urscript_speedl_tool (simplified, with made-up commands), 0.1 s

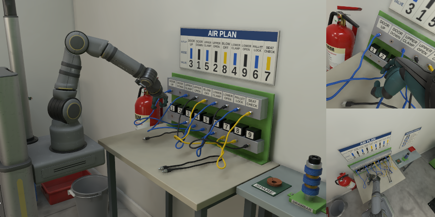R -23 416 1422, -19 95 24, 78 0 63, 13, tips 14 21 91, 14 58 91, 5 37 63. Base. Camera 1426, 0 28 96, 100 0 0

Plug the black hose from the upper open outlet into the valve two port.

speedl(in_tool([0.005, -0.066, 0.192, 0.26, -0.23, -0.77]), a=5)
rq_move(213)
set_thumb([0.000, 0.000, 0.000])
set_index([0.000, 0.000, 0.000])
set_middle([0.000, 0.000, 0.000])
set_base([0.000, 0.000, 0.00])
